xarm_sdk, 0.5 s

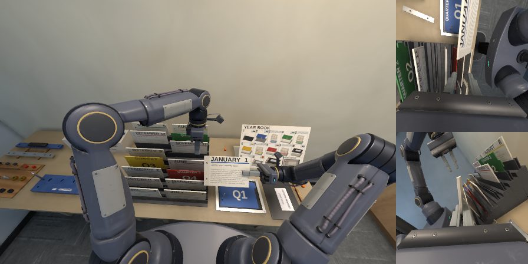R 370 -195 1032, 2 100 -5, 81 -5 -59, 5. L 414 26 1131, -27 0 -96, -96 0 27, 26. Base. Camera 54 3 1595, 71 4 -70, 5 -100 0
right.set_servo_cartesian([370.3, -195.4, 1032.3, -94.6, -53.9, 2.4])
right.set_gripper_position(36)
left.set_servo_cartesian([414.5, 25.6, 1131.4, 164.3, 0.0, -90.2])
left.set_gripper_position(198)
base.move(0.0, 0.0, 0.0)

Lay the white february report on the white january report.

right.set_servo_cartesian([362.7, -268.0, 1007.6, -98.0, -32.3, 2.4])
right.set_gripper_position(0)
left.set_servo_cartesian([408.7, 148.7, 1093.7, 170.6, 0.1, -90.1])
base.move(0.0, -0.1, 0.0)
